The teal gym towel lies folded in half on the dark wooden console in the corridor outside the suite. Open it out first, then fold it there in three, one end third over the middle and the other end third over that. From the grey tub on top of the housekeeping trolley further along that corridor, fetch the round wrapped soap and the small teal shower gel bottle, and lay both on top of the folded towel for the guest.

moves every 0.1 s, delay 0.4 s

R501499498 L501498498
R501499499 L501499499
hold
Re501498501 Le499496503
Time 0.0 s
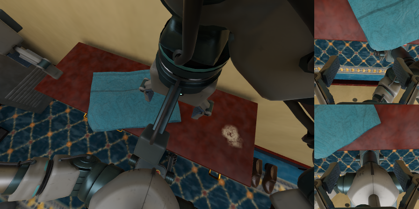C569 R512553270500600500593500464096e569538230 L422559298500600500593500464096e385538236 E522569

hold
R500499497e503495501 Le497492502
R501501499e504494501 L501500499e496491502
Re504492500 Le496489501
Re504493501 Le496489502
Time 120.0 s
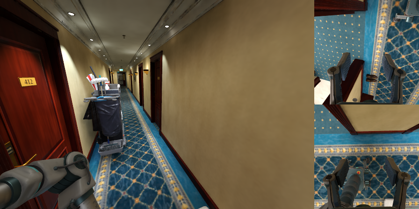C515 R409588239460591485464500593070e430574316 L442588154476597491590526535061e503575108 E390515

B500486500
B500481500
B500478500
B500475500
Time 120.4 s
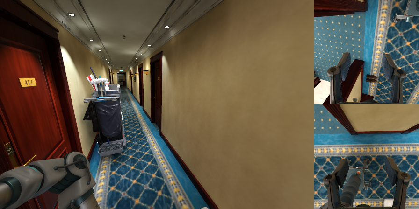C515 R409588239460591485464500593070e430575318 L441588155476597491590526535061e502575110 E390515

B500471500
B500468500
B500465500
B500461500
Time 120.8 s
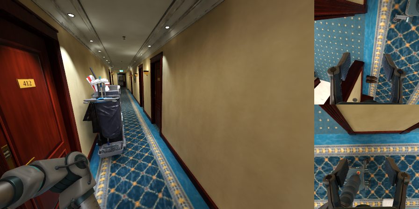C515 R408588240460591485464499593070e429575320 L441588156476597491590526535061e501575112 E390515

B500457501
B500454500
B500451500
B500448500
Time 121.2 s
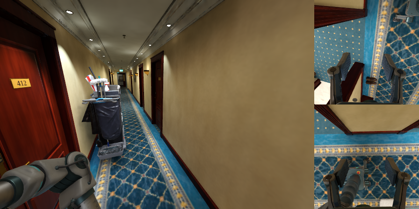C515 R408588240460591485464500593070e429575320 L441588156476597491590526535061e501575111 E390515

B500445500
B500443500
B500440500
B500438500
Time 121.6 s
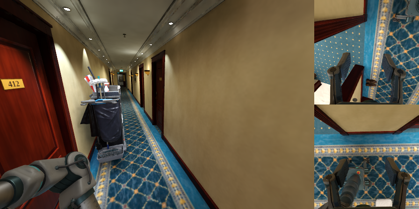C515 R408588240460591485464500593070e429575320 L441588156476597491590526535061e501575112 E390515

B500436500
B500434500
B500432500
B500431500
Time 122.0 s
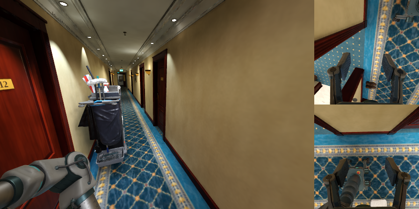C515 R408588240460591485464500593070e430575320 L441588156476597491590526535061e501575111 E390515

B500429500
B500428500
B500427500
B500427500
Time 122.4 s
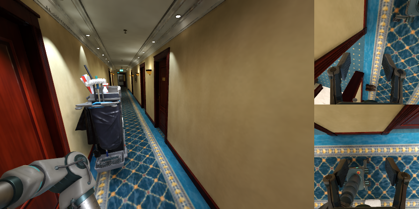C515 R408588240460591485464500593070e430575319 L441588156476597491590526535061e501575111 E390515

B500426500
B500426500
B500426500
B500426500
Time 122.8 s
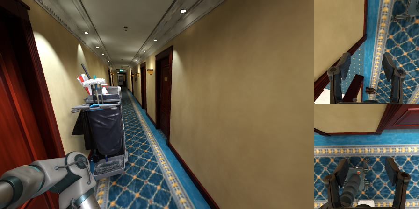C515 R408588240460591485464500593070e430575319 L441588156476597491590526535061e502575111 E390515

B500426500
B500426500
B500427500
B500429500
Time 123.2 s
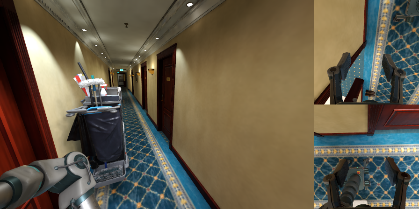C515 R409588239460591485464500593070e428575322 L441588155476597491590526535061e500575114 E390515

B500430500
B500431500
B500432500
B500434500
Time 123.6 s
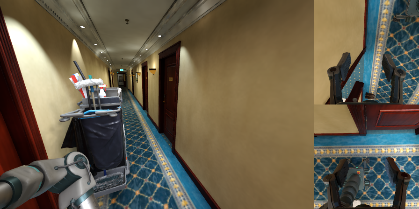C515 R409588239460591485464500593070e430575318 L441588155476597491590526535061e502575110 E390515

B500436500
B500439500
B500441501
B500443500
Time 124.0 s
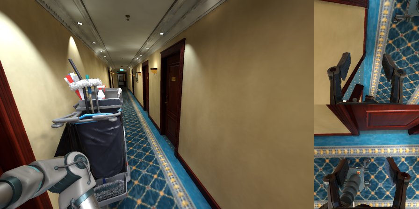C515 R409588239460591485464500593070e430575318 L441588155476597491590526535061e502575110 E390515

B500446500
B501449500
B500451500
B500454500
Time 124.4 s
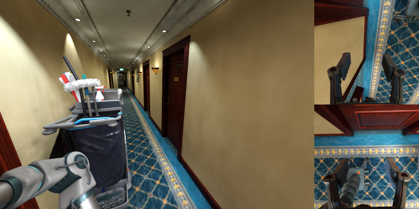C515 R409588239460591485464500593070e430575317 L441588155476597491590526535061e502575109 E390515

B500458500
B500462500
B500465500
B500468500
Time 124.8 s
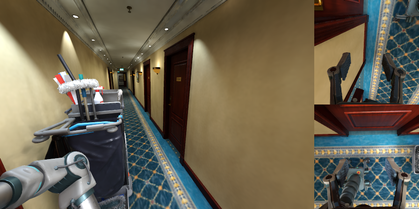C515 R409588239461591485464500593070e430575317 L441588155476597491590526535061e502575109 E390515

B500471500
B500475500
B500480500
B500484500
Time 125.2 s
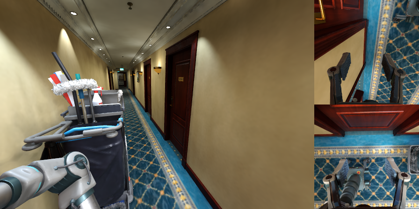C515 R409588239461591485464500593070e430575317 L441588155476597491590526535061e503575109 E390515

B500487500
B500491500
B500495500
hold
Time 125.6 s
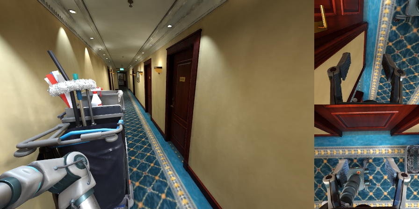C515 R409588239461591485464500593070e431574316 L442588155476597491590526535061e503575108 E390515

hold
hold
R502496500 L502497500
R502492501e490502497 L502492501e490501499
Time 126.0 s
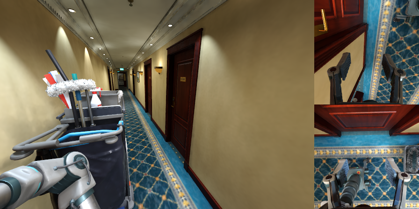C515 R409588238460591485464500593070e430574316 L442588154476597491590526535061e503575108 E390515

R502488501e485500495 L502487501e486500497
R501485500e488495494 L501484500e488495498
R502480500e490491493 L502481500e491490500
R502475500e491488492 L502476501e494485502
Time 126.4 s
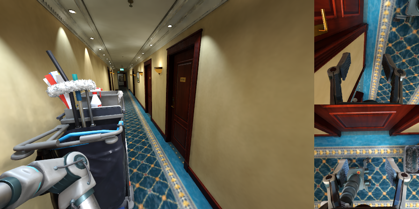C515 R409587239460591485464500593070e430575318 L441588155476597491590526535061e502575110 E390515

R502475500e492487493 L502475501e497481503
R502478500e493486494 L501477500e499481502
R501479500e495486496 L501479500e500481501
R501479500e495486496 L501480500e500482501
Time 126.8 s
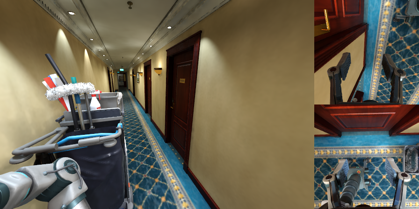C515 R406587238460591485464500593070e422579314 L439587154476597491590526535061e495578108 E390515

R501481500e495486497 L501481500e500483500
R501480500e496485497 L501480500e500482500
R501479500e496484496 L502478500e500481501
R501479500e496484497 L502479500e500481500
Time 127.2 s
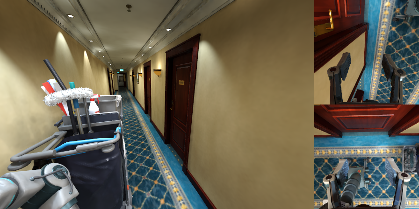C515 R403585237460591485464500593070e416581310 L435586153476597491590526535061e491578108 E390515

R501479500e497483498 L501479500e499481500
R502479500e498482499 L501480500e499481500
R501479500e499481499 L501479500e499481500
R501478500e500480499 L501478500e499480501
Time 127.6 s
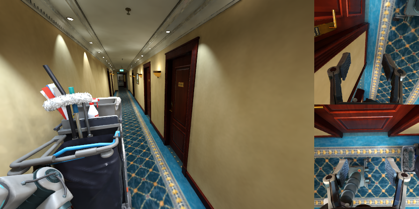C515 R400586236460591485464500593070e413582308 L433586152476597491590526535061e489578107 E390515

R501479500e499481499 L502479500e500480500
R502479500e499481499 L502479500e500480500
R502479500e500481499 L501478500e499481500
R501479500e500481499 L501479500e498481501
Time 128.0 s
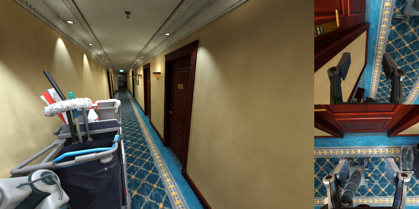C515 R399586235460591485464500593070e410583307 L431586151476597491590525535061e487579107 E390515

R501479500e499481499 L501480500e499482500
R501480500e499481499 L501480500e499481500
R501480500e499481500 L502480500e499481500
R502479500e499481500 L502479501e499481500
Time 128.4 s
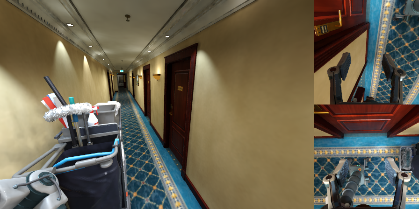C515 R398586235460591485464500593070e410583306 L430586151476597491590526535061e487579107 E390515

R502478500e499481499 L501478501e498481500
R502479500e499481499 L501479500e499481500
R501481500e499482500 L502482500e500482499
R501485500e499484502 L502485500e500484497
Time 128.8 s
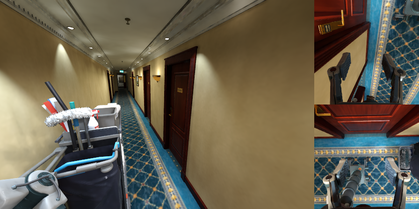C515 R397586235460591485464500593070e409583306 L430587151476597491590525535061e486579106 E390515

R502490501e499490502 L501490500e499490498
R502495501 L501495500
hold
hold
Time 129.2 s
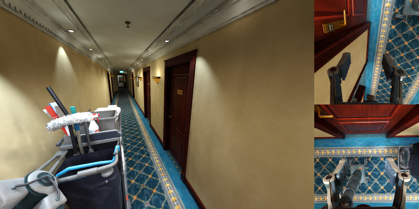C515 R397587235460591485464500593070e409584306 L430587151476597491590526535061e486579106 E390515

hold
L502498501
hold
E514503
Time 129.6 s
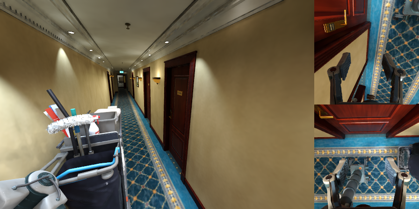C515 R397588235460591485464500593070e409584307 L429588150476597491590525535061e486580106 E390515

E541507
E575513
E603518
E616520
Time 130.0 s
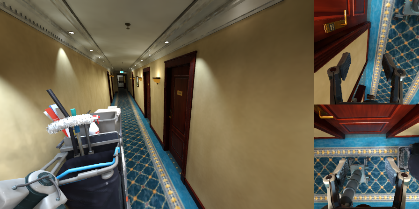C515 R397588235460591485465500594070e409584307 L429588151476597491590526535061e486579106 E390515

E610519
E587515
E553509
hold
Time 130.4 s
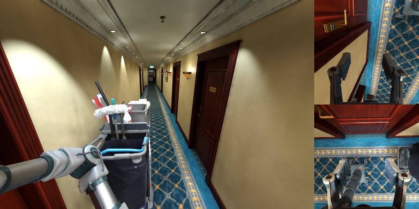C519 R406586269458591499497500600070e441583333 L409587179474597499597526504061e448578118 E408518

hold
hold
hold
hold
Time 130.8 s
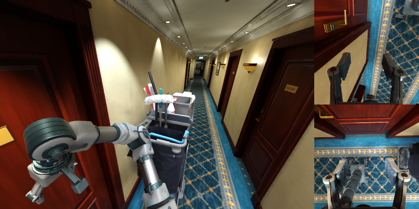C522 R427585301460591514532500595070e482581349 L399585215476597508592526470061e414576145 E429522

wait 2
B496497500
B489493500
B482488499
B476483499
B470479499
